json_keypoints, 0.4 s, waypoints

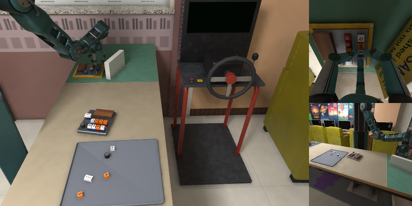R 463 290 856, 0 0 -100, 41 -91 0, 19, tips 0 -17 153, 17 10 153, -14 8 152. Base. Camera -61 -949 1495, 50 64 -58, 79 -62 1
{"arm": {"points": [463.6, 290.4, 976.5, 455.4, 308.0, 856.5, 471.2, 272.6, 856.5], "thumb": [0.0, -17.4, 152.5], "index": [16.6, 9.6, 153.1], "middle": [-14.3, 8.3, 152.4]}, "base": [0.0, 0.0, 0.000]}

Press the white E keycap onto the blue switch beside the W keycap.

{"arm": {"points": [466.8, 293.0, 977.3, 460.5, 306.4, 857.3, 472.6, 279.4, 857.3], "thumb": [0.0, -12.8, 152.5], "index": [10.2, 6.3, 152.1], "middle": [-11.0, 6.7, 152.3]}, "base": [-0.1, 0.1, 0.000]}
